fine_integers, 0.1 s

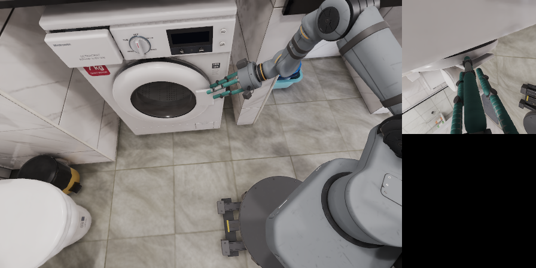R 619 -70 540, 55 61 -57, 10 -73 -68, 40. Base. Camera 252 268 1210, 33 -23 -91, -63 -78 -3
61875,-7019,53980,-22765,1565,-7417,3961,0,0,0

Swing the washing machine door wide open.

61784,-6980,53880,-22855,1555,-7397,0,-11,-21,-1
